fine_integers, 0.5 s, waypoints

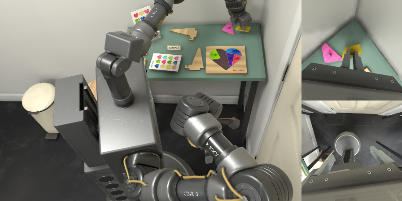R 276 -155 258, 0 0 -100, 0 -100 0, 110. L 644 526 61, 32 14 -94, 39 -92 -1, 11. Base. Camera 173 -572 1152, -4 57 -82, 98 -14 -15
27591,-15479,25781,-31396,-4,13,11000,64429,52613,6117,-29587,-5989,-5316,1056,0,0,0

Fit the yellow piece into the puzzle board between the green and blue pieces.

27640,-15510,25774,-31398,-2,25,11000,55251,45680,6095,-31134,3400,-5525,0,23,0,6
